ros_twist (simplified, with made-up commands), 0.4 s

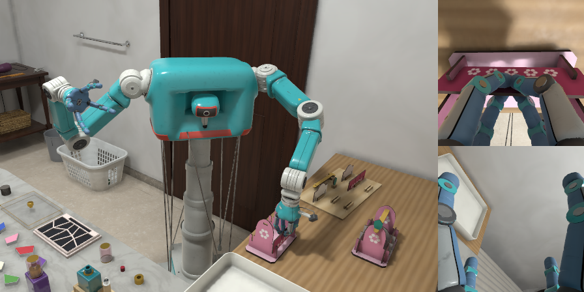R 359 -412 482, 83 56 -7, 55 -76 35, 126, tips 0 -73 123, 72 0 123, 0 72 123, -72 0 123. L 545 185 68, -3 0 -100, 99 -12 -3, 2, tips 0 6 122, 7 0 123, 0 -9 122, -8 0 123. Base. Camera 1455 -329 853, -87 25 -42, 26 97 4

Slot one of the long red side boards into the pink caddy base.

right_twist: {linear: {x: 0.000, y: 0.000, z: 0.000}, angular: {x: 0.00, y: 0.00, z: 0.00}}
right_gripper: {position: 0.126}
right_thumb: {thumb_x: 0.000, thumb_y: 0.000, thumb_z: 0.000}
right_index: {index_x: 0.000, index_y: 0.000, index_z: 0.000}
right_middle: {middle_x: 0.000, middle_y: 0.000, middle_z: 0.000}
right_ring: {ring_x: 0.000, ring_y: 0.000, ring_z: 0.000}
left_twist: {linear: {x: 0.000, y: -0.001, z: -0.014}, angular: {x: 0.06, y: 0.05, z: 0.00}}
left_gripper: {position: 0.000}
left_thumb: {thumb_x: 0.000, thumb_y: 0.002, thumb_z: 0.000}
left_index: {index_x: 0.000, index_y: 0.000, index_z: 0.000}
left_middle: {middle_x: 0.000, middle_y: 0.000, middle_z: 0.000}
left_ring: {ring_x: -0.002, ring_y: 0.000, ring_z: 0.004}
cmd_vel: {linear: {x: 0.000, y: 0.000}, angular: {z: 0.000}}
